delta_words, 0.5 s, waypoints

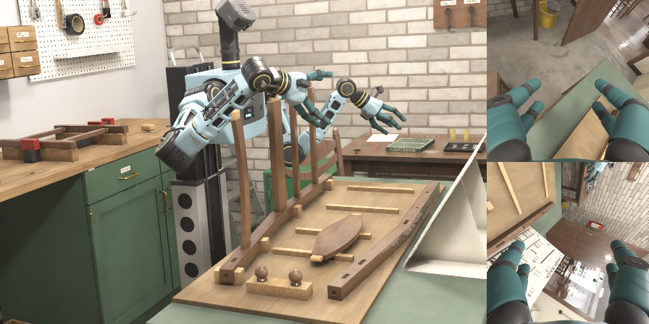R 194 221 1686, 77 39 51, 15 -88 45, 112, tips 19 -66 131, 19 66 131, -19 66 131, -19 -66 131. L 506 406 2241, 74 67 1, 31 -33 -89, 72, tips 19 44 131, 19 -44 131, -19 -44 131, -19 44 131. Base. Camera 599, -2 22 98, 100 7 0

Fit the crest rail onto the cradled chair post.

R right 7 down 41 near 17 tipnear 26 ccw 21t500500500i500500499m500500500r500500499 L right 0 close 1t500500500m500500500r500500500 B500500500
